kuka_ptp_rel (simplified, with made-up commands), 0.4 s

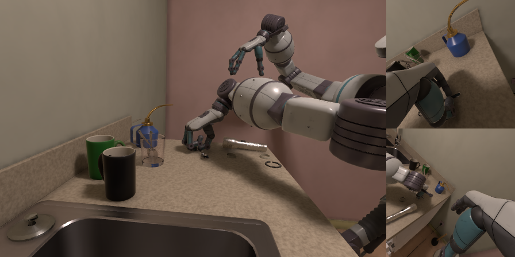R joints 62 101 17 122 102 -89 35, 509 -435 312, 0 0 -100, 100 0 0, 119, tips 21 -14 152, 30 130 154, 6 130 155. L joints 123 4 -84 87 50 -94 87, 791 -226 0, 0 0 -100, -99 -13 0, 0, tips 24 -46 133, 28 -66 135, 9 -54 88. Torso joints 283. Camera 990 509 262, -23 -95 -22, -97 23 4

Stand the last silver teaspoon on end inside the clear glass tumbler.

R: PTP_REL {A1 0.06, A2 0.00, A3 0.02, A4 0.04, A5 0.02, A6 -0.04, A7 0.03}
L: PTP_REL {A1 0.10, A2 0.17, A3 0.82, A4 0.32, A5 0.09, A6 -0.48, A7 1.03}
L: GRIP(0.5)
L: SET_middle({middle_x 0.0, middle_y 0.0, middle_z -4.3})
